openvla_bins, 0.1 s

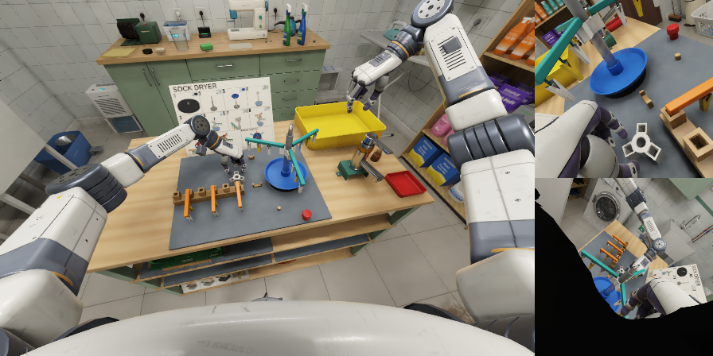R 272 -212 533, 0 62 78, -98 16 -13, 22, tips 15 21 124, 15 73 125, 6 44 74, -10 40 66, -21 39 60. L -128 -28 728, 2 73 68, -98 13 -11, 20, tips 15 -22 124, 15 -71 126, 6 -43 74, -10 -40 66, -21 -39 59. Camera 596, 0 -63 -78

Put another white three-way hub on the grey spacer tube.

128 128 128 128 128 128 58 128 128 128 128 128 128 128 128 128 128 128 128 128 128 128 128 128 129 128 128 128 53 128 128 128 128 128 128 128 128 128 128 128 128 128 128 128
